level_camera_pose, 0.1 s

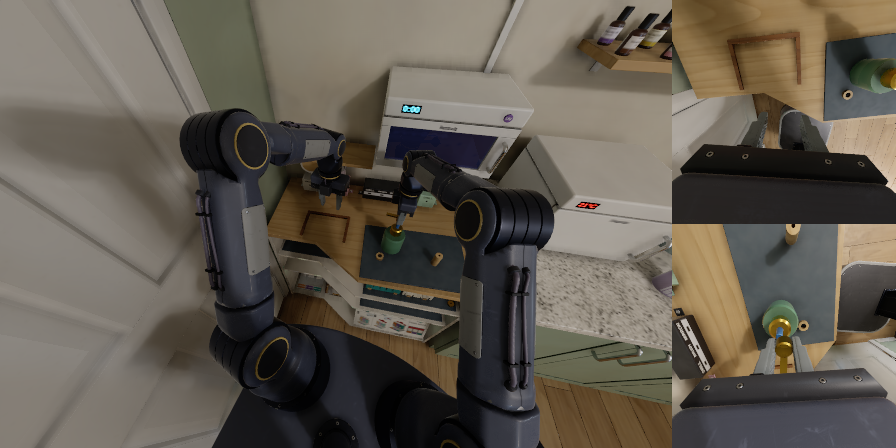R 220 590 487, 0 100 -1, -23 -1 -97, 23. L -18 554 521, 0 100 0, 93 0 -37, 46. Base. Camera 787, 0 79 62, 100 0 0
R555648372500600499477499403023 L496639380500600500593500463046 B500500500

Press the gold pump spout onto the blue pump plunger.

R556649374500600500477500403000
